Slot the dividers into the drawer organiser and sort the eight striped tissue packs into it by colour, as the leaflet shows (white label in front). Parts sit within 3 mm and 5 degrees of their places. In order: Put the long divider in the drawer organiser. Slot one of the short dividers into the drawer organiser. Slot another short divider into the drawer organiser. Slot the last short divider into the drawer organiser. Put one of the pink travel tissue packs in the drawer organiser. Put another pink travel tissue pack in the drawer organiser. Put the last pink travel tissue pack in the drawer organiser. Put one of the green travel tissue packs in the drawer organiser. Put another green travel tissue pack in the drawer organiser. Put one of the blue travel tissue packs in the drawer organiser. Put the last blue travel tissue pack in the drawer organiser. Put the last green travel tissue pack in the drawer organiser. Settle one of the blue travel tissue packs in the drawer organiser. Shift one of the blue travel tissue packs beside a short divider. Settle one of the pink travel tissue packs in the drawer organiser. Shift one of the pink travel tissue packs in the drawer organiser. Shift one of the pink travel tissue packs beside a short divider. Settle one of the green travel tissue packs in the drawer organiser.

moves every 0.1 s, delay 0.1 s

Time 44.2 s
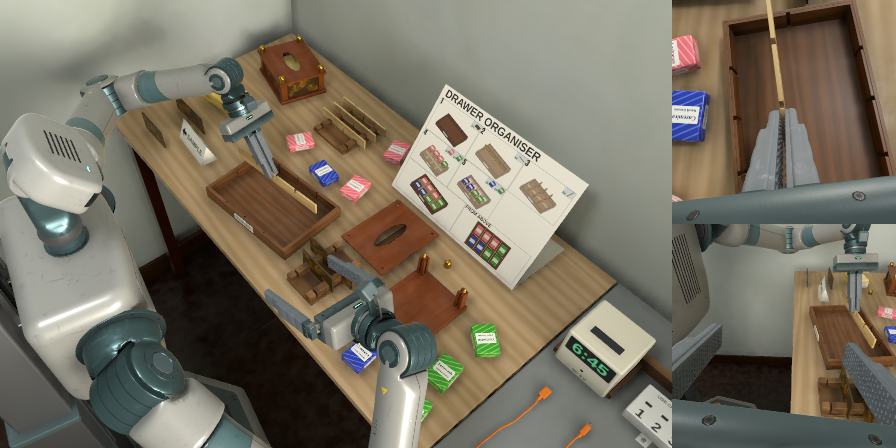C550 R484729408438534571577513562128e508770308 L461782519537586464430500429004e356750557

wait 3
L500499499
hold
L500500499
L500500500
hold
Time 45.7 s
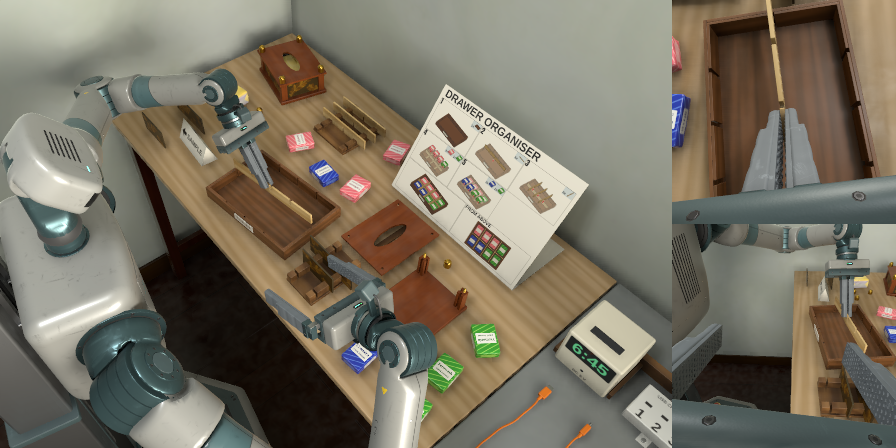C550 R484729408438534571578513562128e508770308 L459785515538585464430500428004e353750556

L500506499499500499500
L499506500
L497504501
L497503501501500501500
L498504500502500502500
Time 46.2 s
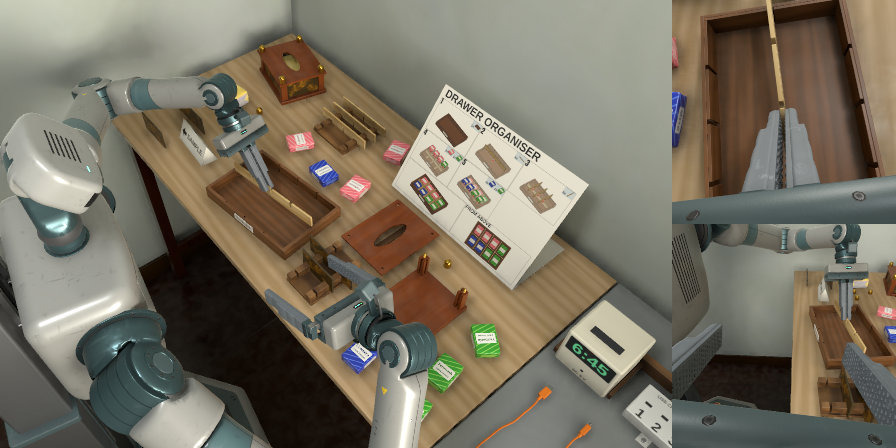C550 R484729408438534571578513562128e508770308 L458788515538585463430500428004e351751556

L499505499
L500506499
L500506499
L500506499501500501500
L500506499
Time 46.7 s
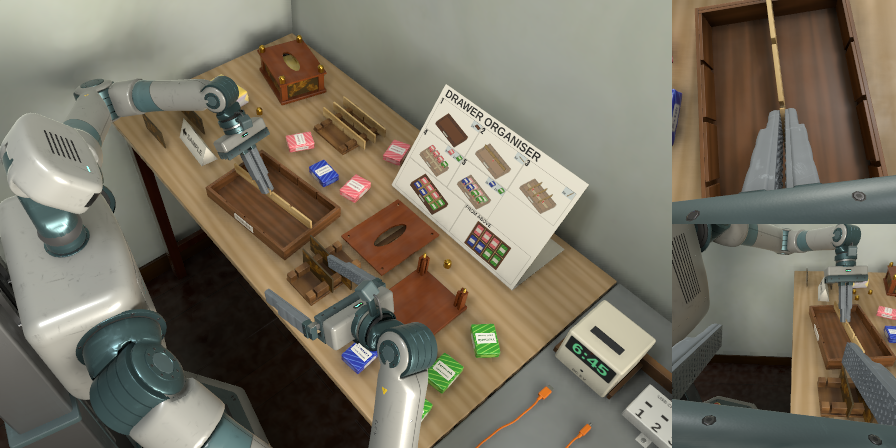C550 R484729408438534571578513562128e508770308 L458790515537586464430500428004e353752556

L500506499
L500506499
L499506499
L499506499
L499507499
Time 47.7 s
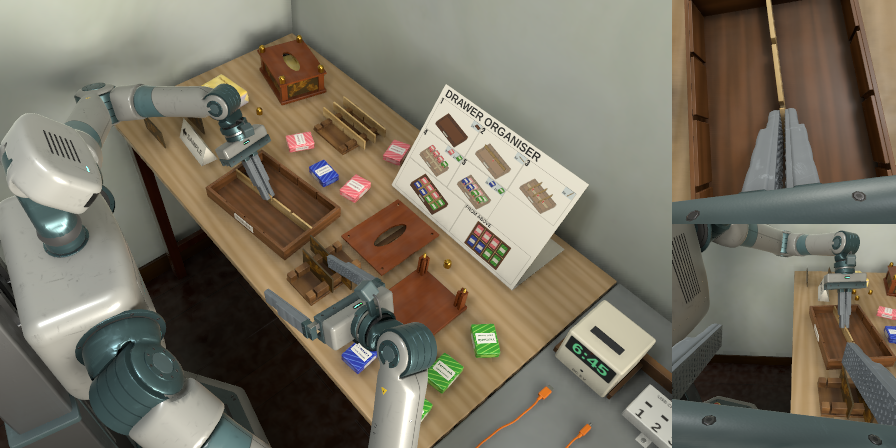C550 R484729408438534571578513562128e508770308 L459796515536587465430500429004e353754555

L500499500500500500500
hold
hold
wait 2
L499500499500500500514
hold
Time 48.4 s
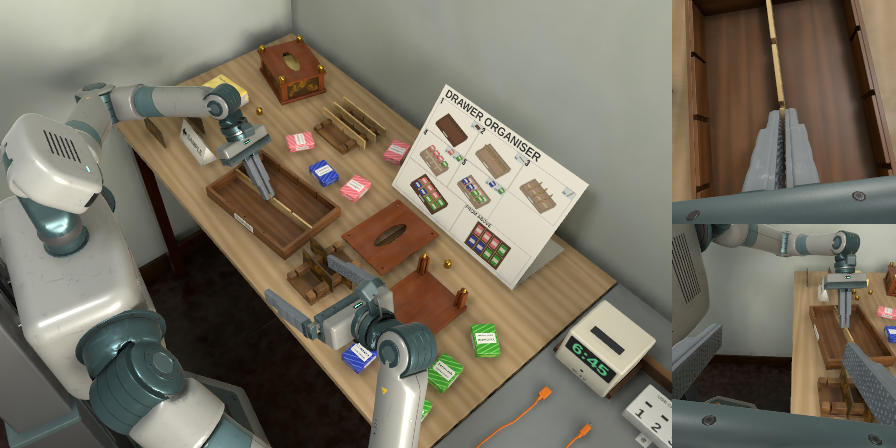C550 R484729408438534571578513562128e508770308 L459796515536587465430500429004e353754555

hold
hold
L499494499
L499487499
L499478499
L499470499500500500503
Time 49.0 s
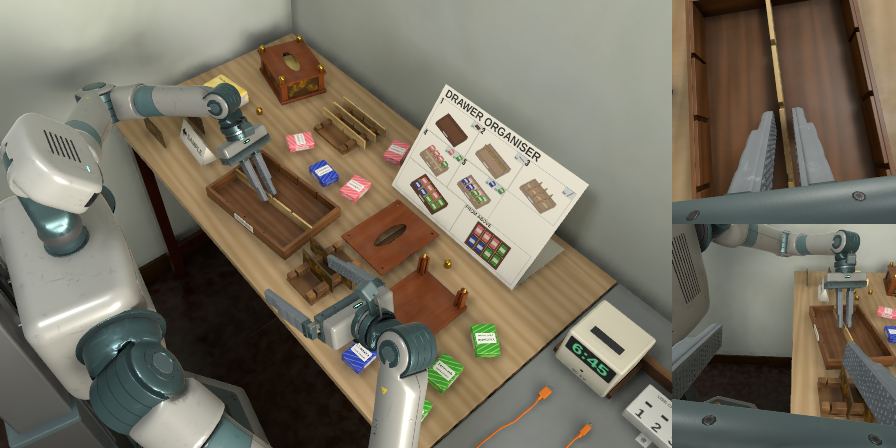C550 R484729408438534571578513562128e508770308 L459794515536587465430500429018e353753555

L500467499500500500504
L500470500
L500478500
L499488499
hold
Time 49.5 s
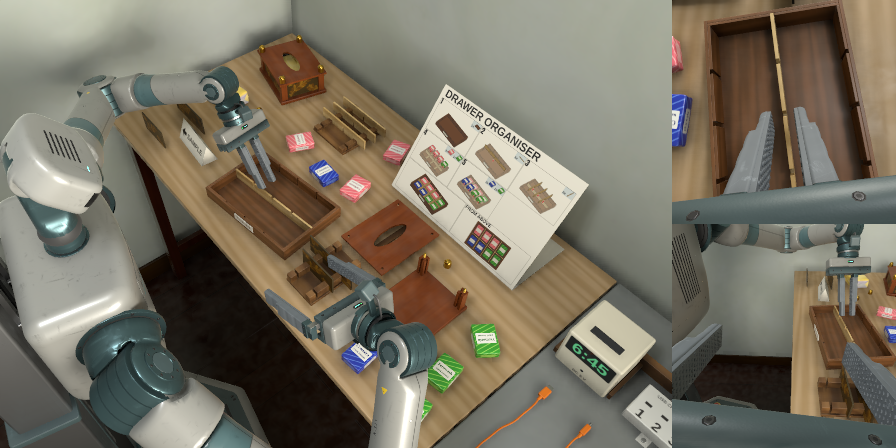C550 R484729408438534571578513562128e508770308 L459782515536587465430500428022e356749557

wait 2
L499499500
R499497499 L499497500
R499493499e500494501 L499493500e500495500
R499488499e500489501 L499488499e500490500
R499483499e499483501 L499482499e500483499
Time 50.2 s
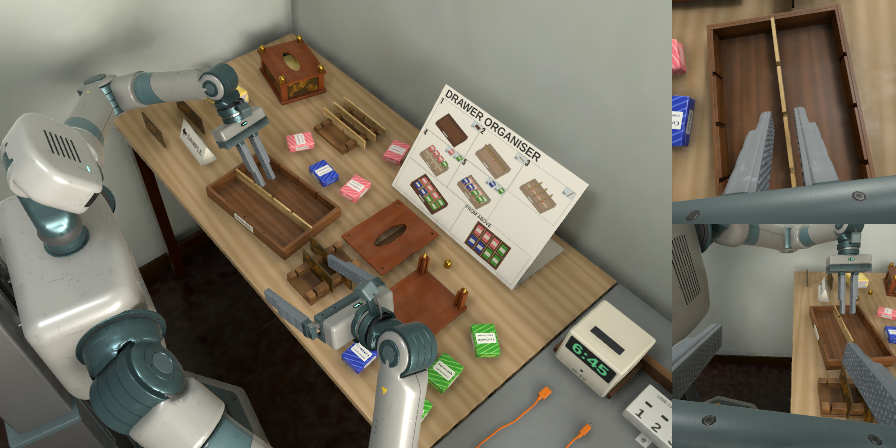C550 R484727408438534571578514562128e508768308 L459780515536587465430500428022e356748557

R499478499e500479501 L499478499e501479500
R499473499e501475501 L500473499e502476500
R500469499e503471502 L500469499e503474500
R500467499e504469502 L500466499e503473500
R499469499e502471502 L499468500e502473500
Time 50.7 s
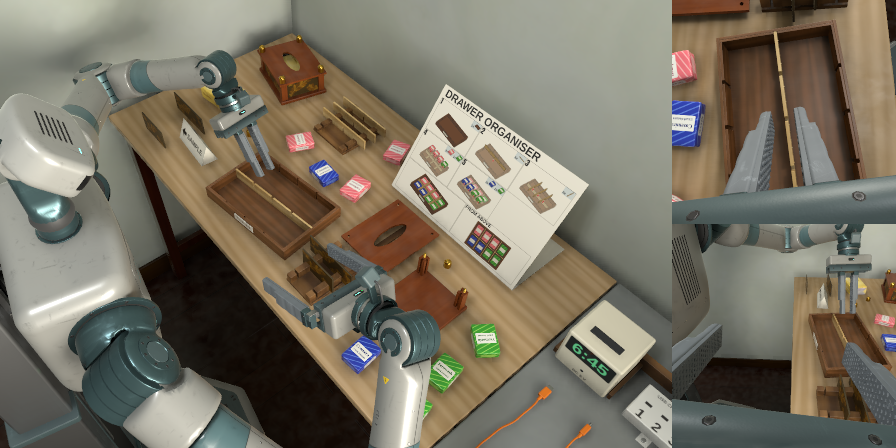C550 R484718408438534571578513562128e509760308 L459771515536587465430500428022e356739557

R499470499e501472502 L499470500e501474500
R499472499e500473501 L499472500e501474500
R499472499e501473501 L499472499e501474500
R499474499e500475501 L500474499e501475500
R499473499e500475501 L500473499e501475500
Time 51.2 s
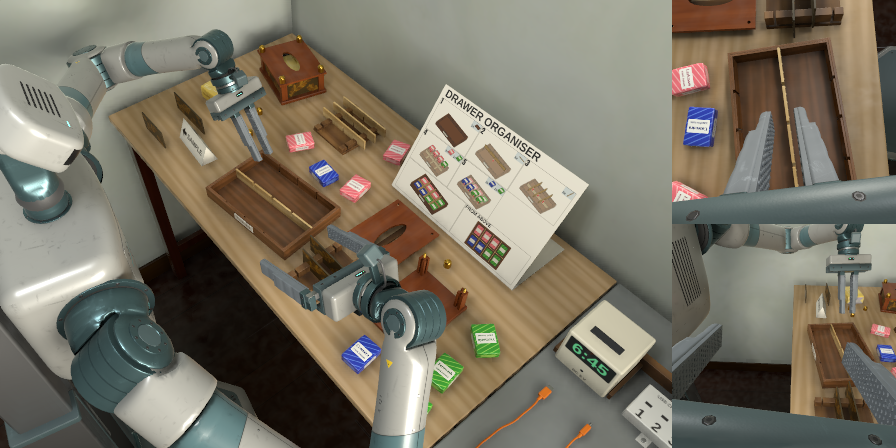C550 R484705408438534571578513562128e509747309 L459758515536587465430500428022e356727557

R499472499e500474501 L499472499e501475500
R499473499e500474501 L499473499e501475500
R499474499e500475501 L499474499e501476499
R499474499e500474501 L499474499e501475500
R499472500e501473501 L499472499e501475500
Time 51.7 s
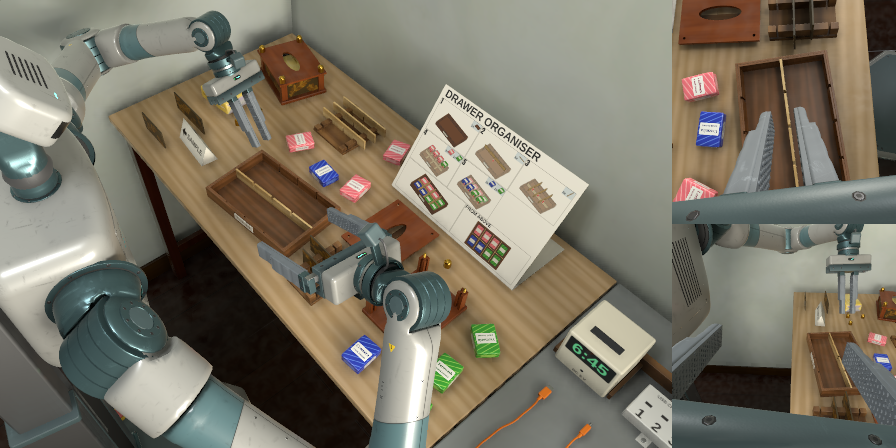C550 R484694408438534571578513562128e509736309 L459747515536587465430500428022e356716557

R499473500e500474501 L499473499e501475500
R499473499e500474501 L499472500e501475500
R499473499e500474501 L499473499e501475500
R499472499e500474501 L500472499e502474500
R499471499e501473501 L500471499e502474500
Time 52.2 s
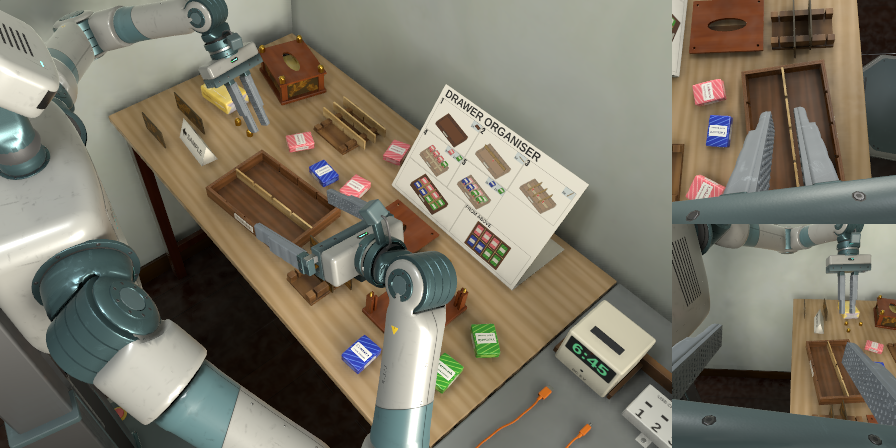C550 R484681408438534571578513562128e509722309 L459734515536587465430500428022e356702557

R499473499e500474501 L499472499e501474500
R499473499e500474501 L499472499e501475500
R499473499e500474501 L499473499e501475500
R499473499e500474501 L499473500e501475500
R499473499e500474501 L499473500e501475500
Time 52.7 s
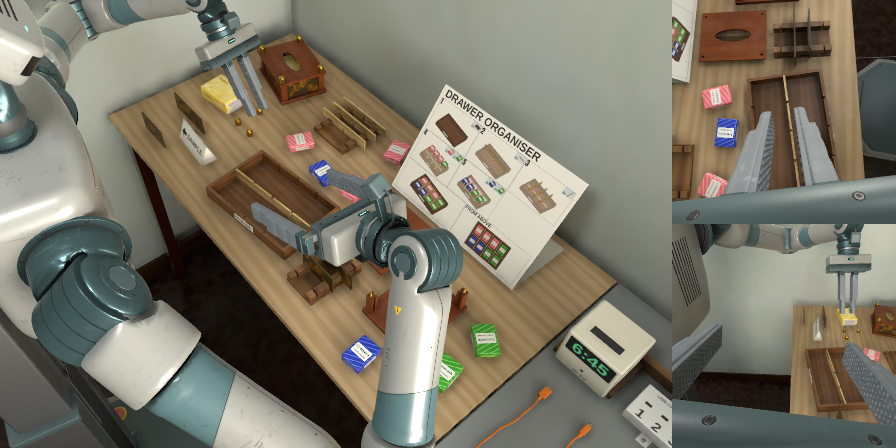C550 R484671408438534571578513562128e509713309 L459723515536587465430500428022e356692557

R499473499e500474501 L499473499e501475500
R499475499e499475500 L499475499e501475499
R499479499e497478499 L499479499e500477499
R499484499e497483500 L499484499e500482499
R499489499e499489500 L499489499
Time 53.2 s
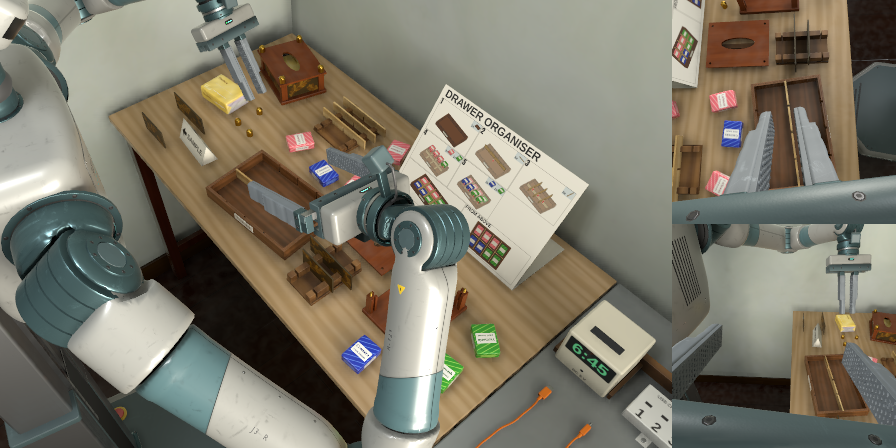C550 R484660408438534571578514562128e509702308 L459713515536587465430500429022e356681557

Re500495501
hold
hold
hold
hold
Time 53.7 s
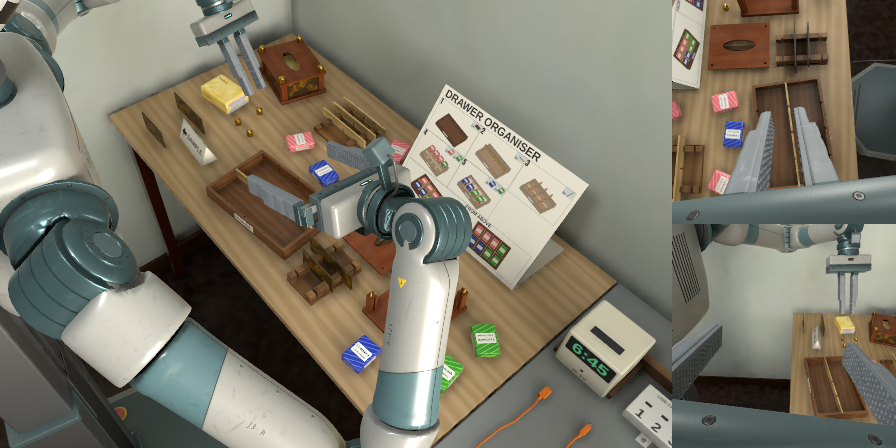C550 R484658408438534571578513562128e508699308 L459710515536587465430500429022e356678557

B501500499
B508502495
R499499499 B520504488
B533506481
B542508475
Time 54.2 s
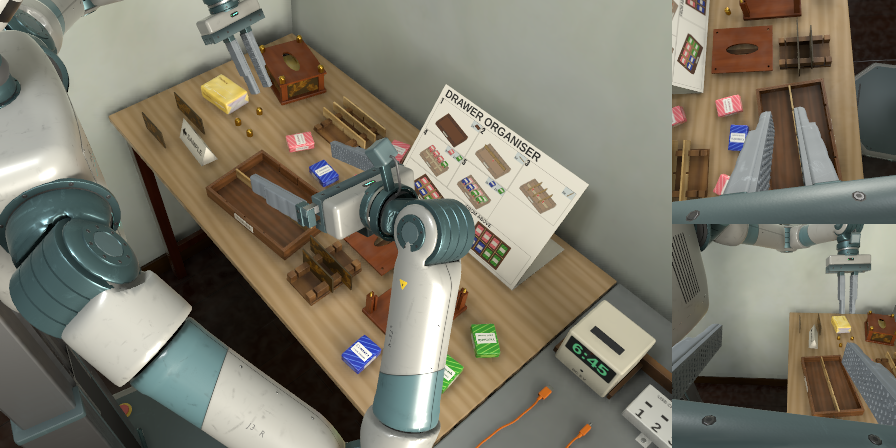C550 R489657409440534573580513559128e511699309 L467710516535587464428501431022e367678562

B549509472
B552510470
B551509470
B546508472
B538507477
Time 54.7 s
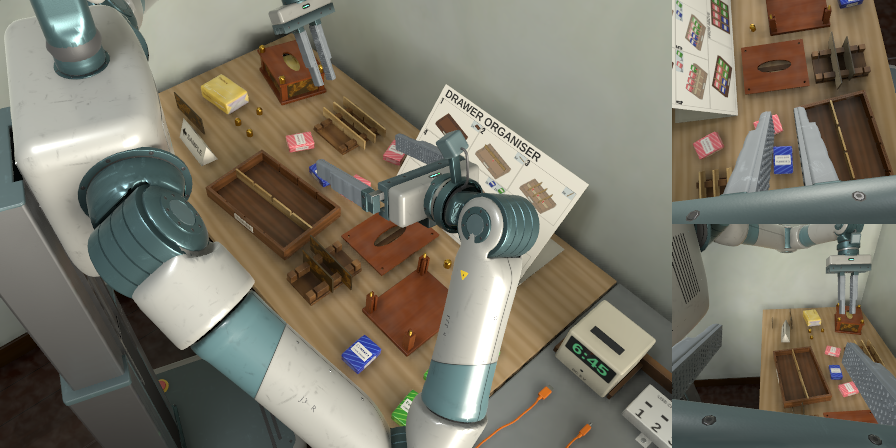C550 R511658414447534578585514551128e520699311 L499711523531587461422500438022e398678576

B527505484
B514503491
hold
hold
hold
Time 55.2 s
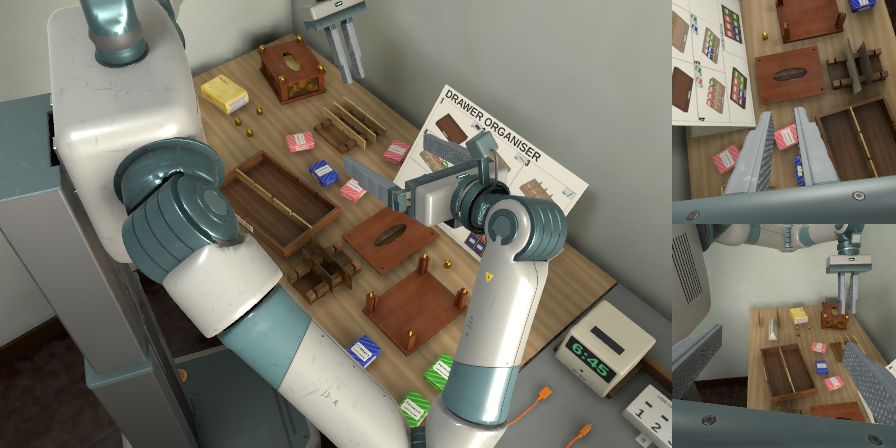C550 R518657414450534580587513548128e525699311 L510710524529587460419500441022e416677583

hold
hold
hold
hold
hold
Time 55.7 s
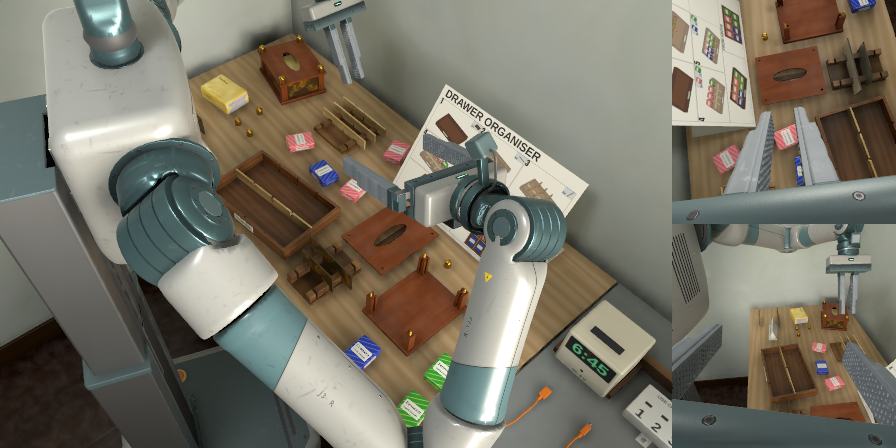C550 R519658415450534580587514548128e525699312 L511710524529587459419500441022e416678583

L497498500
R498499499 L498499510
L500502522
L500514535
L500528543500499500500
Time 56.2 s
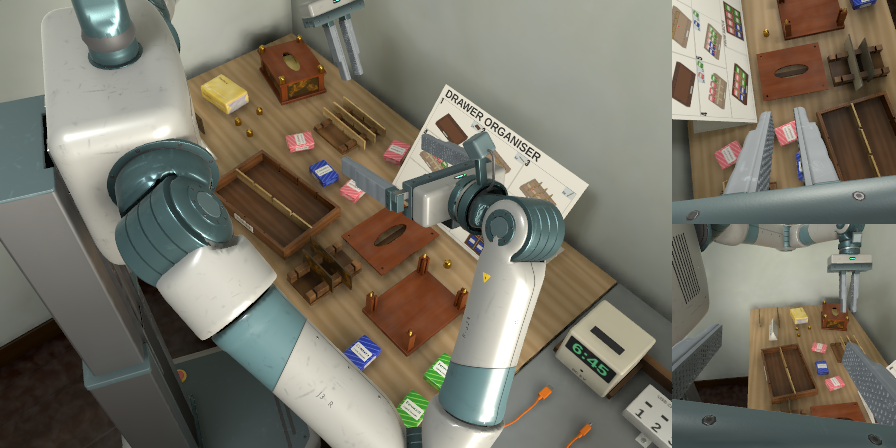C550 R519657414450534580587513548128e525699312 L511712530529587459419500441022e413676583

L499540547
L498546547
L498549545
L499551543501499499500
L500552541
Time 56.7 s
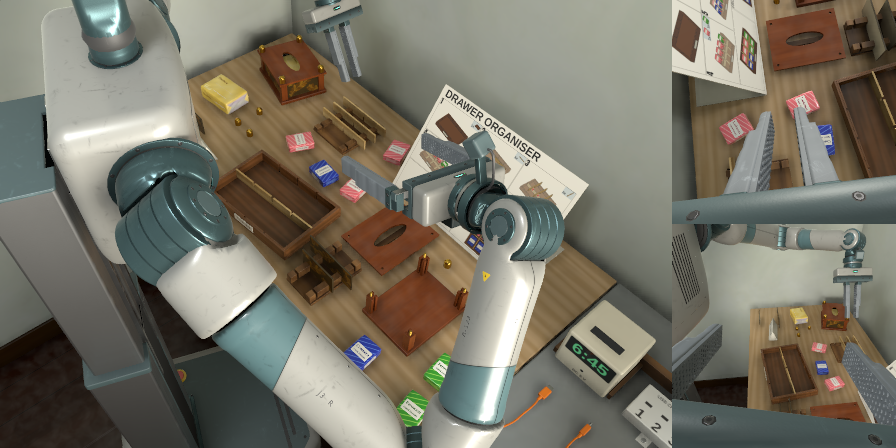C550 R518657415450534580587513548128e525699312 L511729548529586459420499441022e407677583

L500553541
L499553540501499500500
L499554540501498500500
L499554539
L499554539
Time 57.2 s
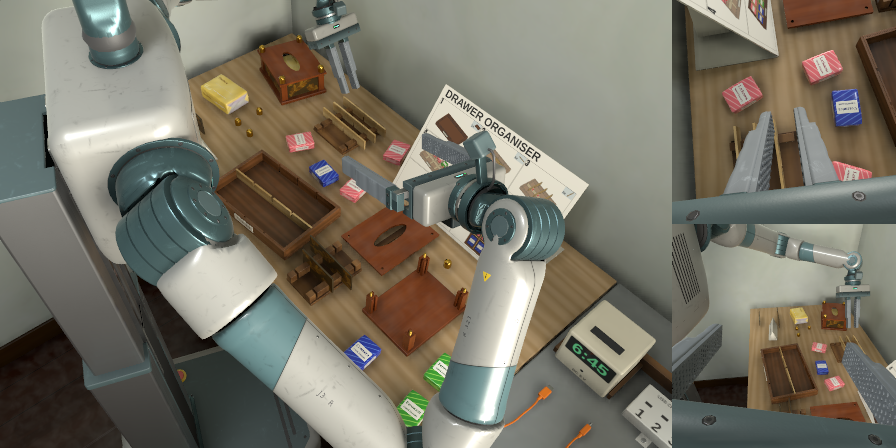C550 R519657415450534580587513548128e525699312 L511752566530586459420499440022e407684580

L500554538
L500554538501499500500
L500554536
L500551534
L500542528502499500500
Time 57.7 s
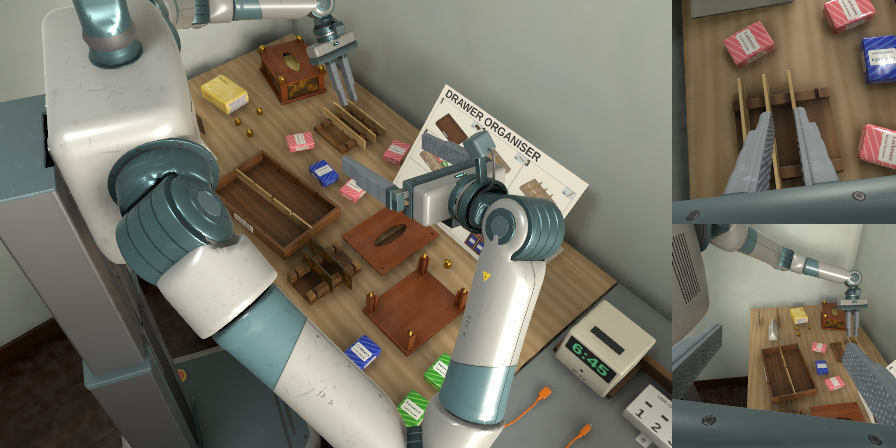C550 R519657415450534580587513548128e525699312 L511776583531586459421499439022e415696575

L500531521
L500517511
hold
L500500501501499500500
hold
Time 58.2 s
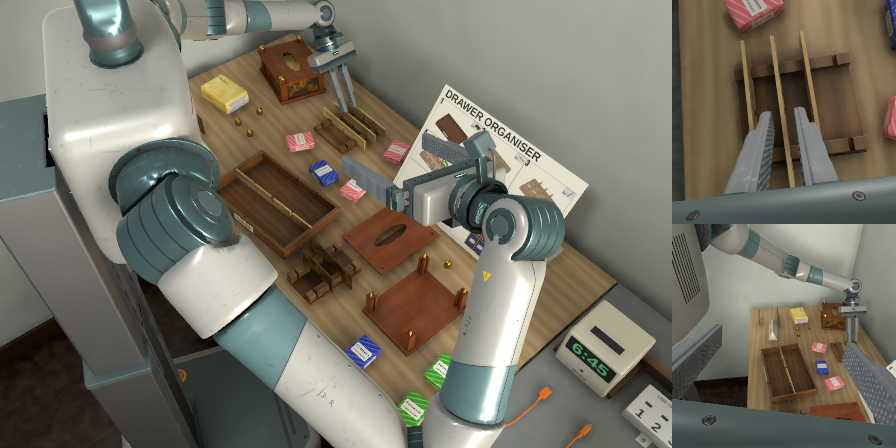C550 R518657415450534580587513548128e525699312 L512787590531586460421500438022e424702571

hold
L502507498
L504515496
L504521495
L503520497
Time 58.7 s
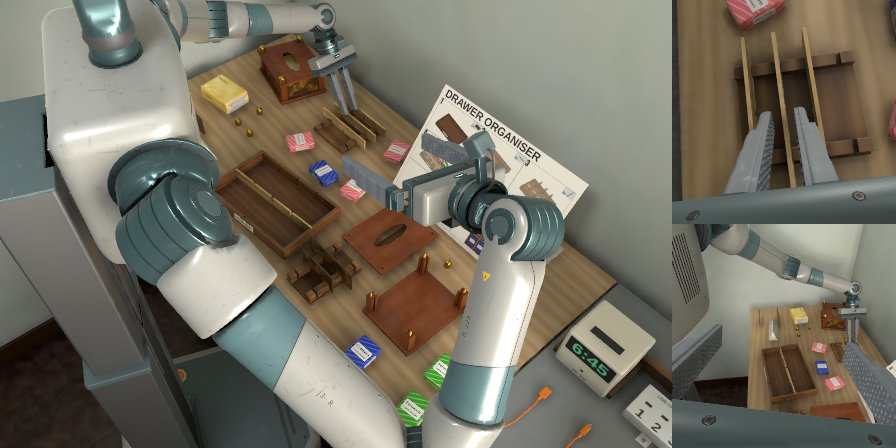C550 R518657415450534580587513548128e525699312 L513791590531586461422500438022e427704569

L500513498
hold
hold
hold
hold
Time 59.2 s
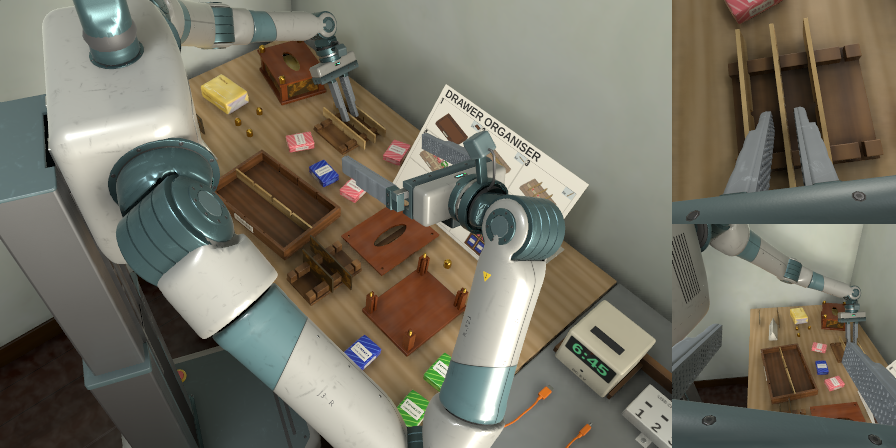C550 R518657415450534580587513548128e525699312 L513795589531586461422500438022e428705568

L500499500500500500478
hold
hold
hold
L500497499
L500488499
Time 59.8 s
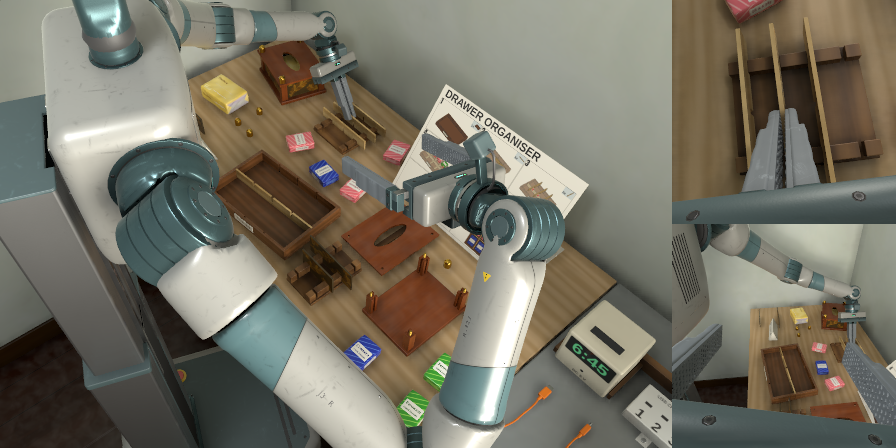C550 R518657415450534580587513548128e525699312 L513795590531586460422500438004e429705568

L499478498501499500500
L496470492501494500500
L492467484500488499500e454484514
L488468473499482499500
L485469465499479498500
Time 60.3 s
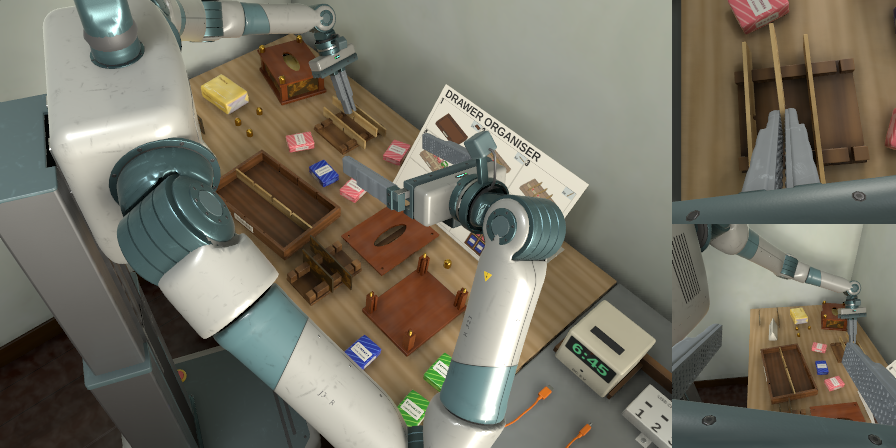C550 R519657415450534580587514548128e526699312 L512786587534587465427501431004e414700573

L483474457499478499500
L482479454499477499500
L482484452498477499500
L481488452498477499500
L480491451499478499500
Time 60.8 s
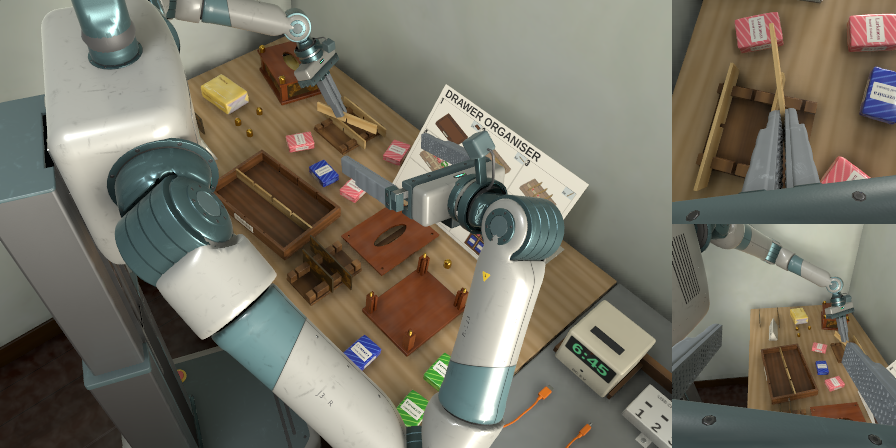C550 R518657415450534580587513548128e526699312 L505776569545587479455502411004e393688577

L480493451499478499500e473501492
L480495450499477498500
L480497451499477498500
L479499452500476499500
L479500454500476499500
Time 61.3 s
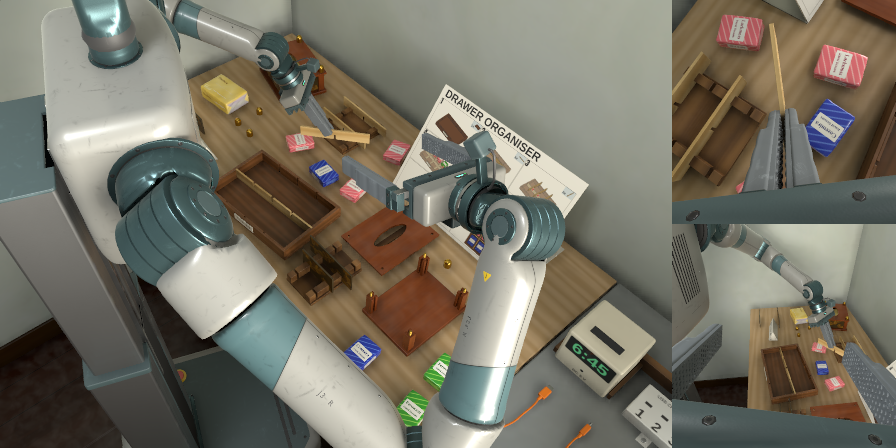C550 R519657415450534580587513548128e525699312 L497774550551586492483501401004e383691572

L479502455500476499500
L479503455500477499500
L479504454500477499500
L478505454500477500500
L478507453500476500500
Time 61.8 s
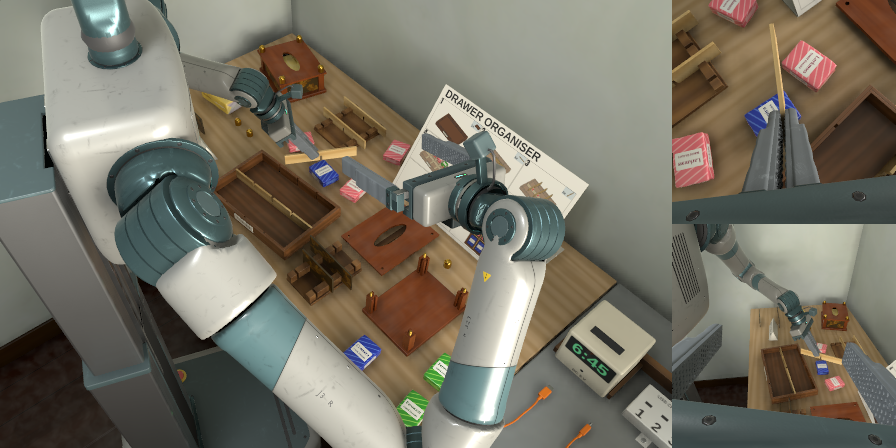C550 R518657415450534580587513548128e526699312 L487776528551585512522501402004e371718546

L478509454500476500500
L478511454501477499500
L478513455501477499500
L478515456500478500500
L479516459500479500500
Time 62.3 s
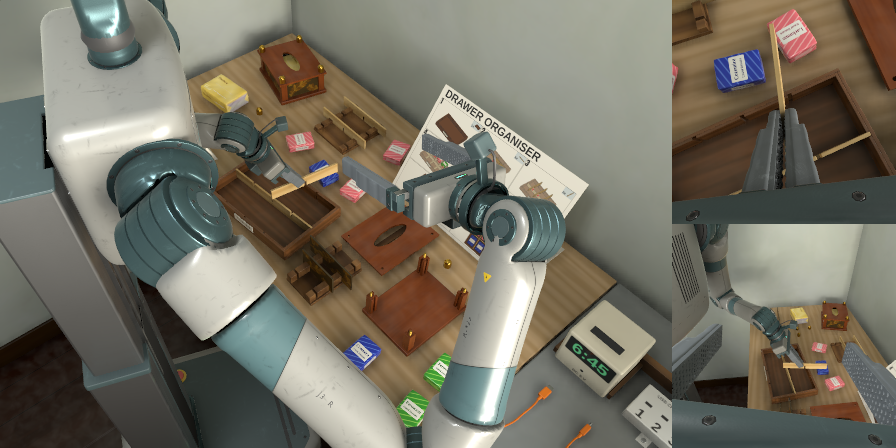C550 R519657414450534580587513548128e526699312 L477780509545585529554500416004e366736509

L483515467500482500500
L487513476501486500500
L492509486
L496504494500497500500
L498501499
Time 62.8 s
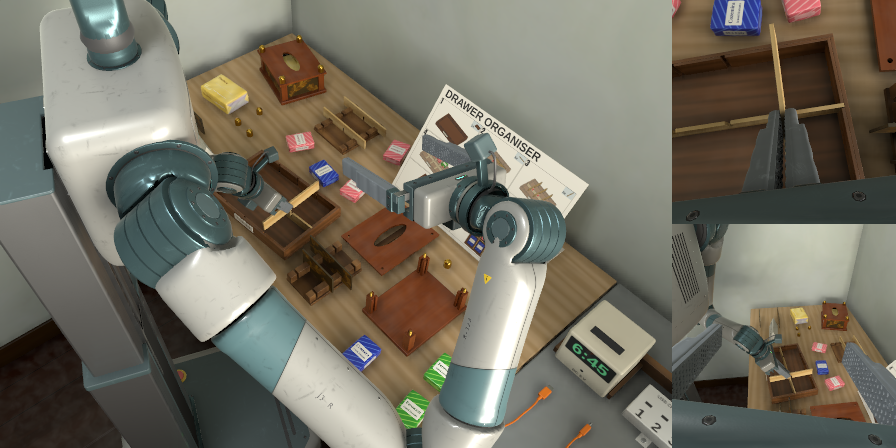C550 R519657414450534580587513548128e526699312 L472786497537584538571501429004e364739489

hold
hold
hold
hold
L499500501
L499500502
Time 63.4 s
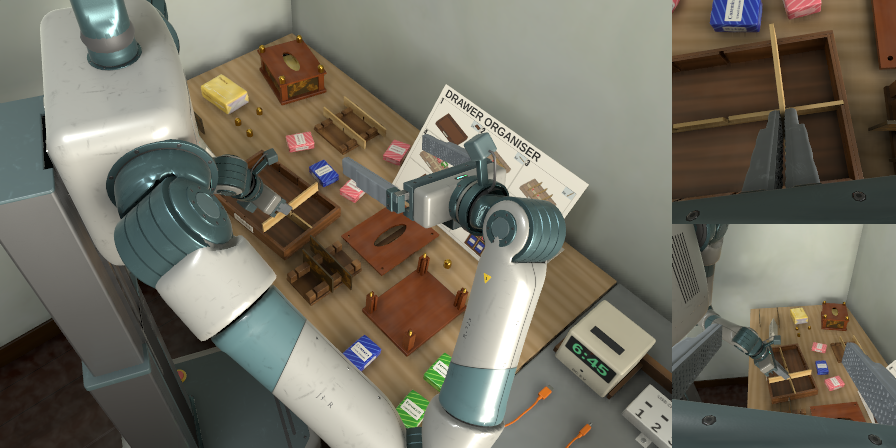C550 R519657414450534580587513548128e526699312 L471786497537585538571500430004e363739489

hold
hold
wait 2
L498500501500500499500
hold
L498503501
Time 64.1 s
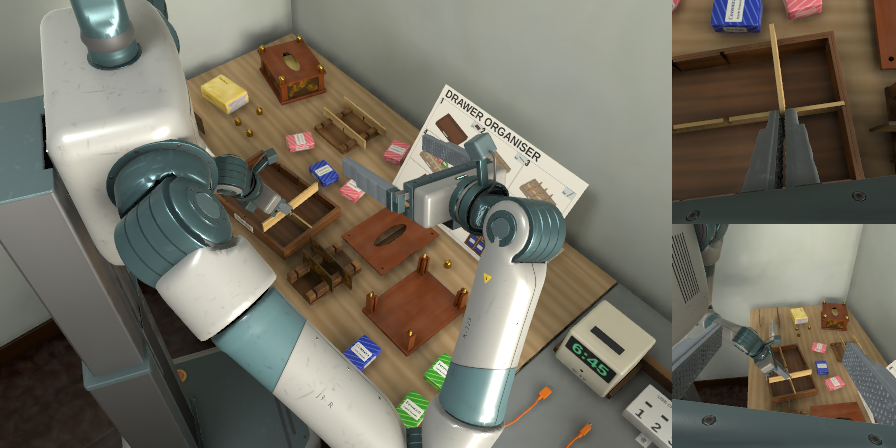C550 R519657414450534580587513548128e526699312 L471786497538584538571500430004e363738489

L498505501500500499500
L498505500
L497504499
L497503498499500501500
L498504499498500502500
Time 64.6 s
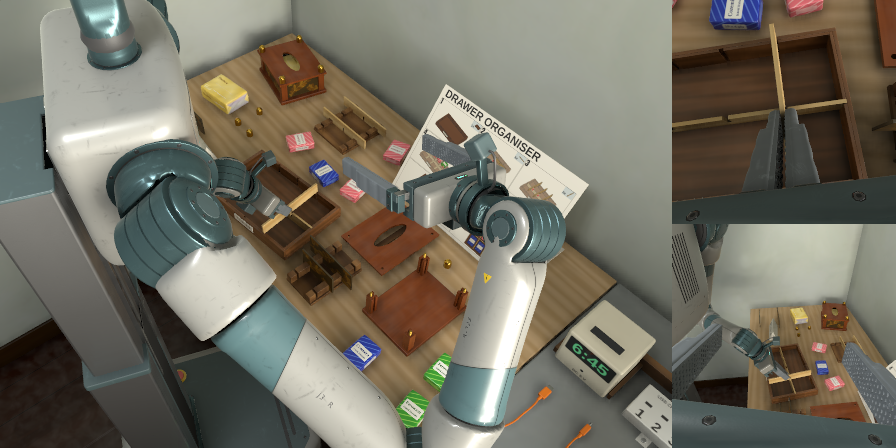C550 R519657414450534580587513548128e526699312 L471788497538584538571499430004e362738489

L498506499497500503500e506503507
L498507500e505502507
L498507500e504502505
L499508500499500501500e503501502
L499507501e502501501
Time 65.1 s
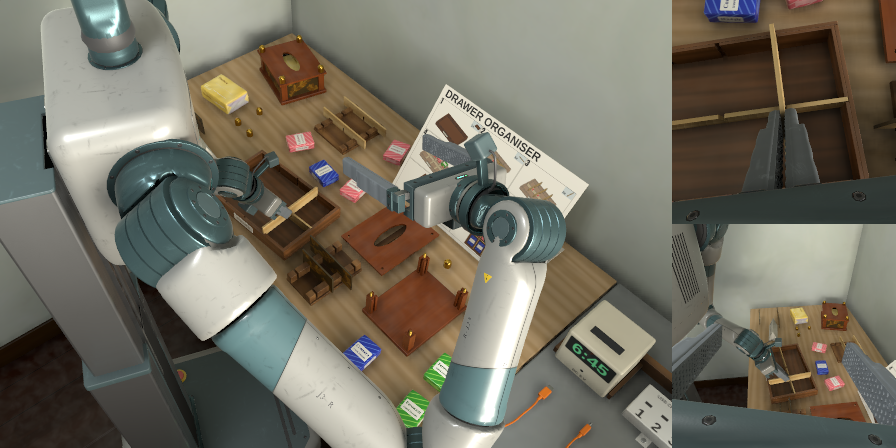C550 R519658414450534580587513548128e526699312 L471791497536586536571500430004e364738491

L499507501
L499507501
L499507501
L499507501
L499506501
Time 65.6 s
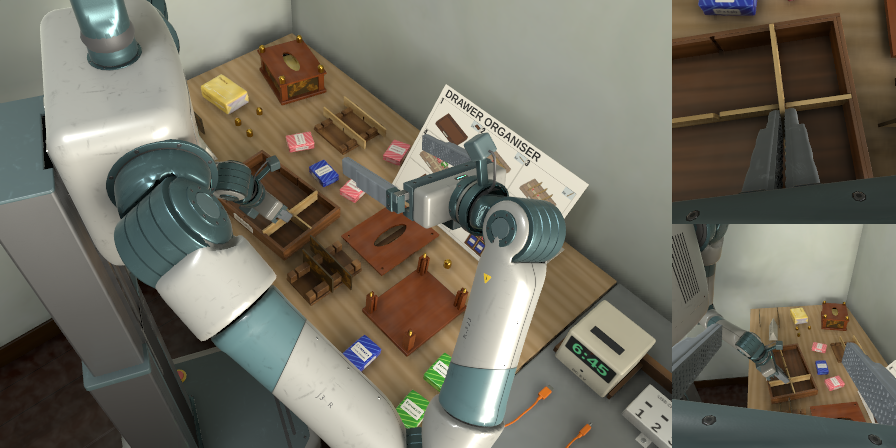C550 R519657414450534580587513548128e526699312 L471794497536586536571500430004e364738491

L499506501
L499506501
hold
hold
L499500501
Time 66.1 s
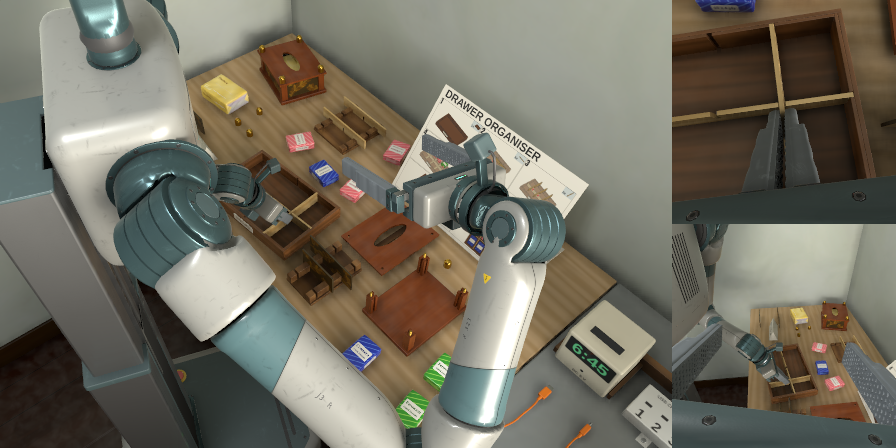C550 R519657414450534580587513548128e526699312 L471795497536586536571500430004e364738491

hold
hold
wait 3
L499500501500500500514
hold
hold
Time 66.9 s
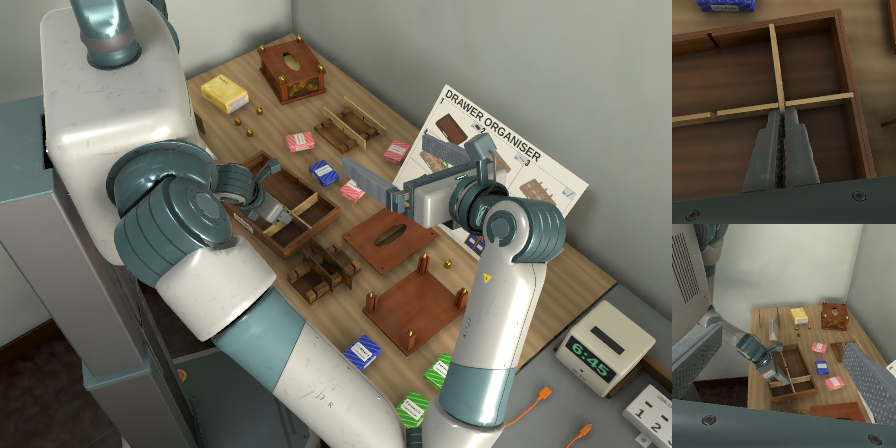C550 R519657414450534580587513548128e526699312 L471795497536586536571500430008e364738491

hold
L499494500
L499484500
L502476505499498500500
L509473516499492500500
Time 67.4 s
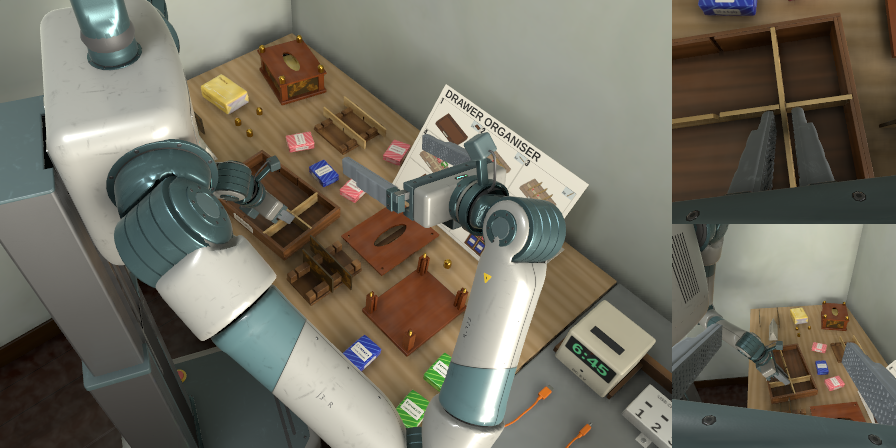C550 R519657414450534580587513548128e526699312 L471791497536586536571500430018e364739491

L517476530500486500500
L523480542500481500500e546520495
L528484550500478500500e555521499
L530487554500476500500e562520501
L530490555500476500500e565518502
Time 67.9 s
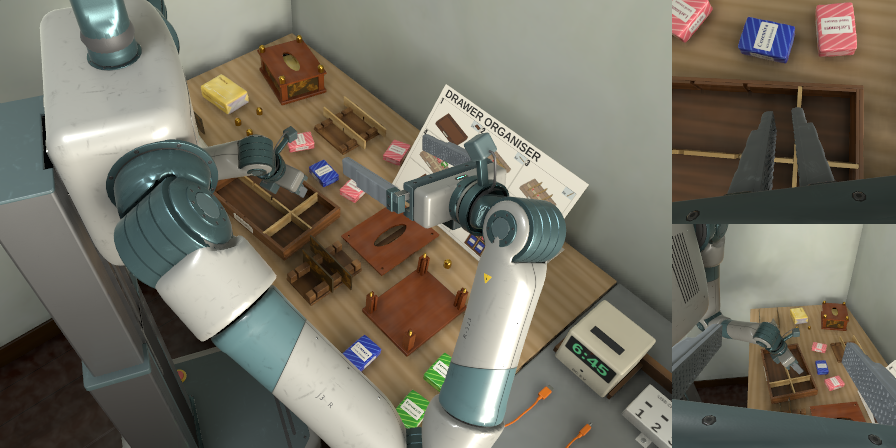C550 R519657414450534580587513548128e526699312 L480784512527587542586499448018e377745489

L529491554500476501500e567515504
L529493554500476501500e568511508
L530494554500476500500
L530496554501476500503
L530497554501476500500
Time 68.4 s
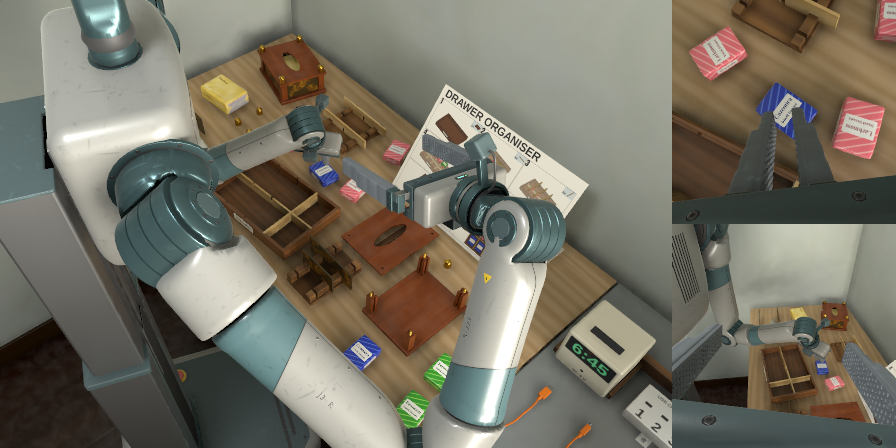C550 R519657414450534580587513548128e525699312 L495781538507587549599500486021e411751492

L530498554500476500500
L530499554500476500500e566490521
L530501553500477500500e565486524
L530502553501477500500e564481525
L531503552501477499500e564477526
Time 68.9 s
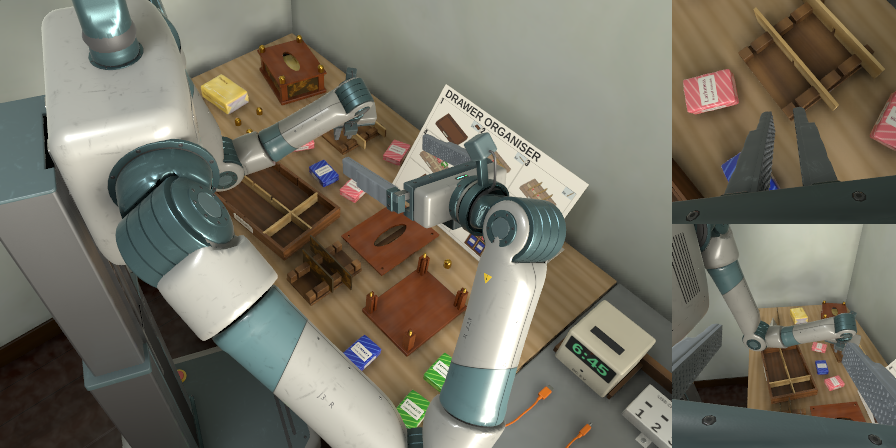C550 R519658414450534580587513548128e525699312 L508781559490587548598501518021e435748498

L531505552501476499500
L530508551500477499500
L529511549500477500500
L525512544500480500500
L520513534501484499500
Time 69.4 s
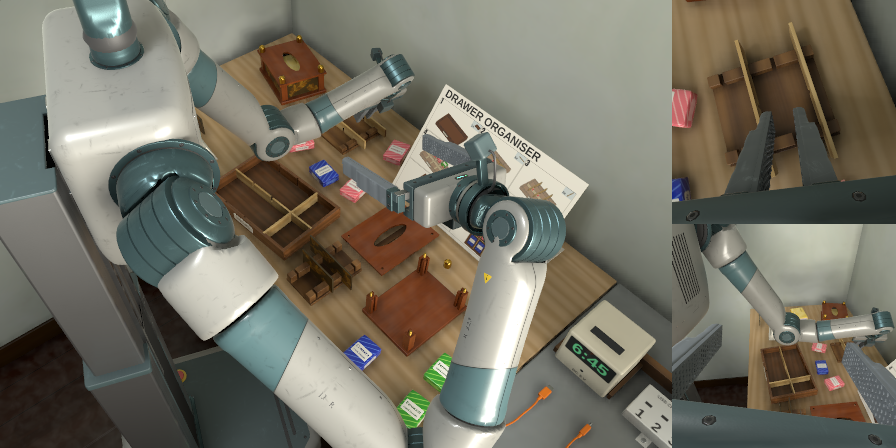C550 R519657414450534580587513548128e525699312 L523785582472587541584502554021e468732512

L512511523501489499500
L506507512
hold
hold
hold
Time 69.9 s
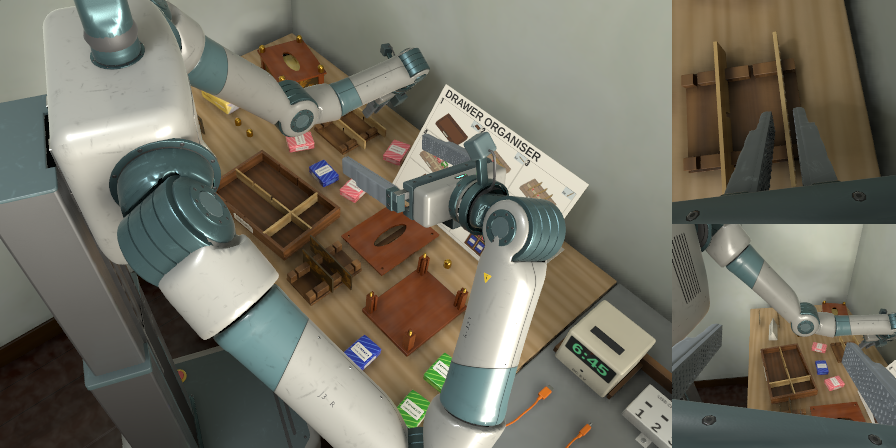C550 R519657414450534580587513548128e525699312 L526788588468587539578501562021e475724517

hold
L497507503500501499500
L496513505501501499500
L495518505
L497517503
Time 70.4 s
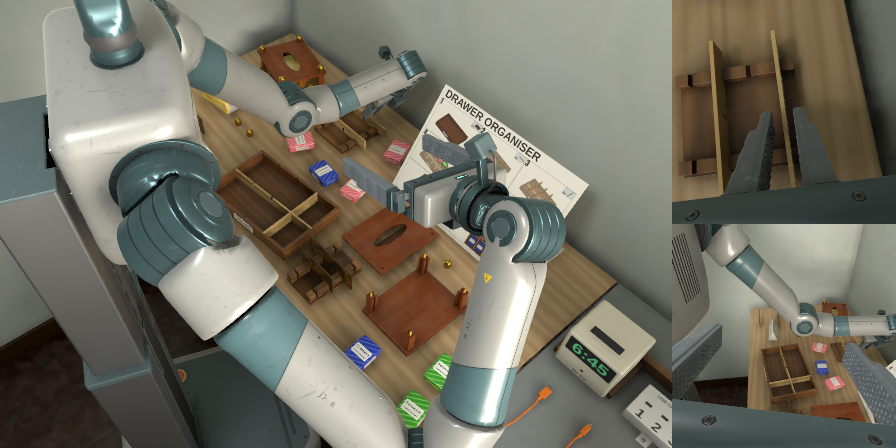C550 R519657414450534580587513548128e525699312 L526792589469587539579500562021e474725518

L498511501
L499505500
hold
hold
L499499500500500499479
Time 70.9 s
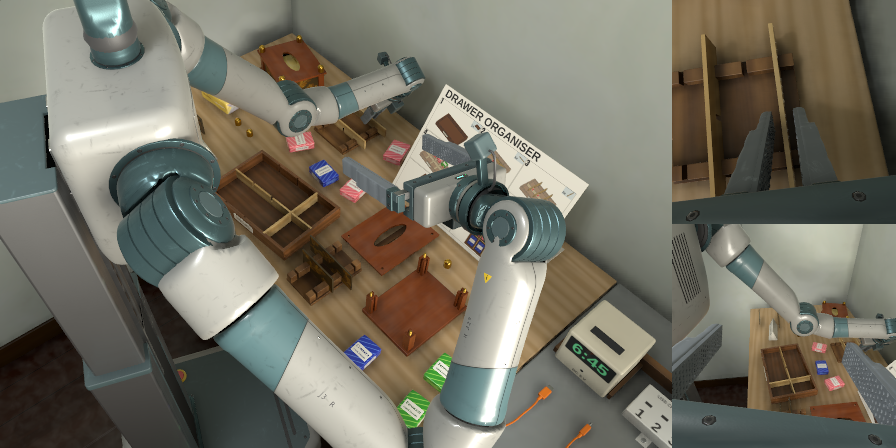C550 R519657414450534580587513548128e525699312 L525795590469587540579500562021e474725518

hold
hold
hold
L499494500
L498484500
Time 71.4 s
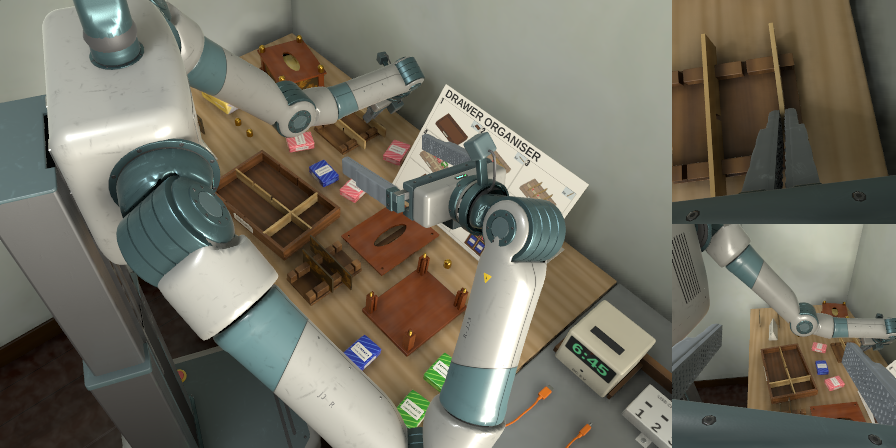C550 R519657414450534580587513548128e525699312 L525795590470587540579499562004e474725518

L494476495500504500500
L485473485500509500500
L474477473501516501500
L466480463501520501500e443540474
L462484458501522501500
